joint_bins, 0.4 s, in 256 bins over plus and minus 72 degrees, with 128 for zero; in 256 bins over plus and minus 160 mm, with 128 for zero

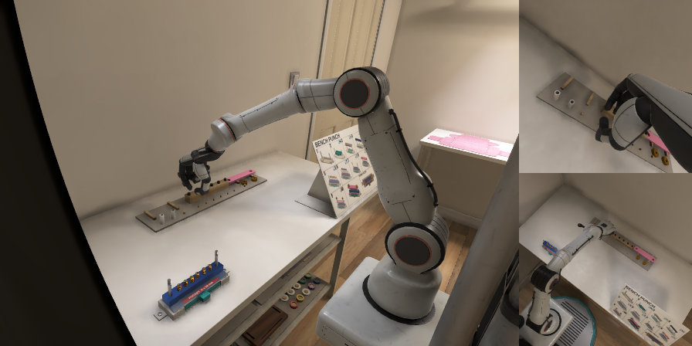R joints -6 26 94 -16 26 6, 760 83 884, 1 -1 -100, 100 1 1, 7, tips 24 46 155, 25 87 157, 9 61 106, -14 57 94, -30 56 85. Torso joints 423. Base. Camera -19 693 1406, 57 -71 -41, -76 -65 7

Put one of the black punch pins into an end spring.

132 141 109 135 136 115 13 128 128 128 128 128 128 128 128 128 128 128 128 128 128 128 128 128 128 128
